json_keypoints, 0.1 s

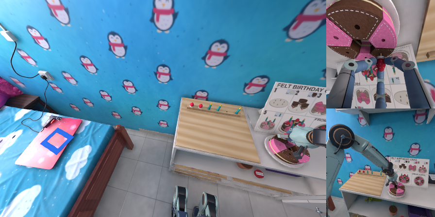R 441 -348 93, 51 -22 -83, 73 61 29, 22, tips 0 -19 146, 16 9 146, -17 9 146. Base. Camera 58 226 615, 63 14 -77, 21 -98 0
{"arm": {"points": [380.1, -322.2, 192.6, 425.6, -361.2, 86.5, 456.6, -335.2, 98.6], "thumb": [0.0, -19.2, 145.7], "index": [16.5, 9.5, 146.4], "middle": [-16.6, 9.4, 145.6]}, "base": [0.0, 0.0, 0.000]}

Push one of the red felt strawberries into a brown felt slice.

{"arm": {"points": [380.1, -322.2, 187.5, 431.2, -356.5, 83.7, 451.0, -340.0, 91.4], "thumb": [0.0, -16.2, 145.0], "index": [13.4, 6.6, 145.3], "middle": [-14.3, 8.2, 144.6]}, "base": [0.0, 0.2, 0.000]}
